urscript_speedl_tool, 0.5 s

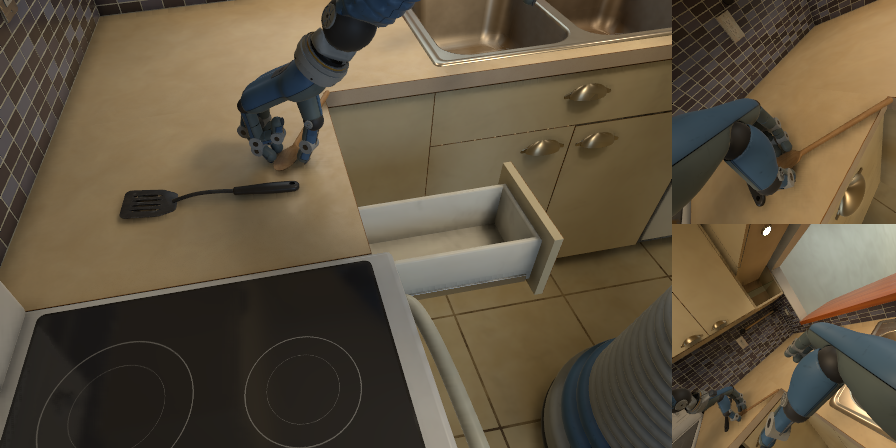R 304 384 1074, -74 38 -56, -65 -15 75, 154, tips 26 -17 196, 37 167 199, 7 168 200, -22 168 194. L -130 595 804, -2 100 -1, 95 2 -31, 38, tips 26 -41 198, 42 -104 199, 11 -106 199, -19 -66 97. Camera 1535, -4 71 70, 100 5 0

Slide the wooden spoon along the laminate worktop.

speedl(in_tool([0.000, 0.000, 0.000, 0.00, 0.00, 0.00]), a=5) # right
rq_move(0) # right
set_thumb([0.000, 0.000, 0.000]) # right
set_index([0.000, 0.000, 0.000]) # right
set_middle([0.000, 0.000, 0.000]) # right
set_ring([0.000, 0.000, 0.000]) # right
speedl(in_tool([-0.034, -0.013, 0.001, 0.00, 0.02, 0.57]), a=5) # left
rq_move(216) # left
set_thumb([0.000, 0.000, 0.000]) # left
set_index([0.000, 0.000, 0.000]) # left
set_middle([0.000, 0.000, 0.000]) # left
set_ring([0.000, 0.000, 0.000]) # left
